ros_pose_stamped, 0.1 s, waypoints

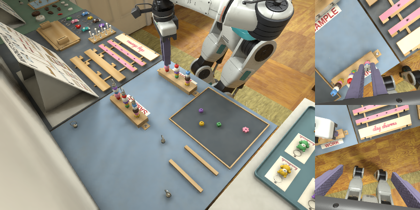R 367 69 262, 0 0 -100, 0 -100 0, 128. L 465 242 79, 0 0 -100, -6 -100 0, 16. Base. Camera 649 843 565, -13 -63 -77, -95 30 -8
right_pose: {position: {x: 0.3666, y: 0.0685, z: 0.2617}, orientation: {x: -1.000, y: 0.000, z: -0.001, w: 0.000}}
right_gripper: {position: 0.1280}
left_pose: {position: {x: 0.4648, y: 0.2422, z: 0.0794}, orientation: {x: -1.000, y: 0.031, z: 0.002, w: 0.000}}
left_gripper: {position: 0.0163}
base: {forward: 0.0000, left: 0.0000, turn_left: 0.000}

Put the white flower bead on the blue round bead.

right_pose: {position: {x: 0.3668, y: 0.0687, z: 0.2615}, orientation: {x: -1.000, y: 0.000, z: -0.001, w: 0.000}}
left_pose: {position: {x: 0.4649, y: 0.2422, z: 0.0787}, orientation: {x: -1.000, y: 0.026, z: 0.003, w: 0.001}}
left_gripper: {position: 0.0273}
base: {forward: -0.0007, left: 0.0000, turn_left: 0.000}
